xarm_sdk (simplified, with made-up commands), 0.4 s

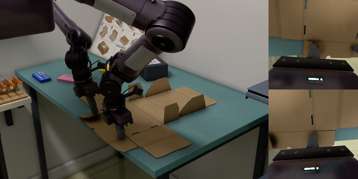R 313 -113 16, 20 10 -97, 1 -99 -10, 0. L 314 80 32, 21 -10 -97, 0 -99 10, 0. Base. Camera -220 -1006 635, 50 77 -40, 83 -56 -2
right.set_servo_cartesian([312.8, -112.7, 16.3, -174.0, -11.7, -0.6])
right.set_gripper_position(0)
left.set_servo_cartesian([313.7, 79.6, 31.9, 173.8, -12.0, 1.2])
left.set_gripper_position(0)
base.move(0.0, 0.0, 0.0)

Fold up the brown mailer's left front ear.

right.set_servo_cartesian([314.5, -122.5, 23.7, -175.1, -12.0, -0.9])
right.set_gripper_position(2)
left.set_servo_cartesian([314.8, 68.1, 78.1, 173.9, -12.0, 1.3])
left.set_gripper_position(10)
base.move(0.0, -0.1, 0.0)
